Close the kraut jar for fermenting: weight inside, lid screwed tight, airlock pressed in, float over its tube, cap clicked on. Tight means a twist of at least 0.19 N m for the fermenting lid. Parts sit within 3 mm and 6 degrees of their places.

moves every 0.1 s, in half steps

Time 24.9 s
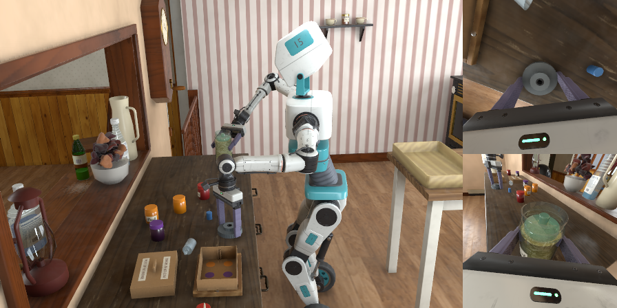C520 R472686782453537420414500551092e550622880 L485707606500600500443500582090e558646622

hold
hold
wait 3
L502492501
R500500500500500500500 L501484506500496500500
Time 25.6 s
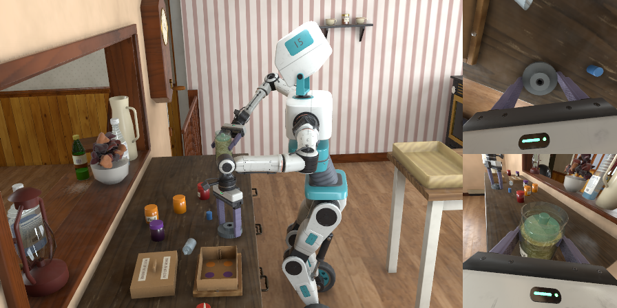C520 R473686782453538420414500550092e550622880 L485707606500600500443500582090e558646622

L498470516500488500500
L498458530500478500500
L497448552500466500500
L497444572500454500500
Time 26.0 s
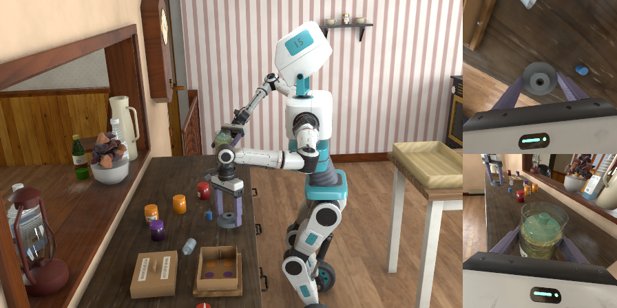C520 R473686782453537420414500550092e550622880 L484698613500600500430500571090e558645621

L497446594500442500500
L495450610503432500500
L495456620503430500500
L496462623503430500500
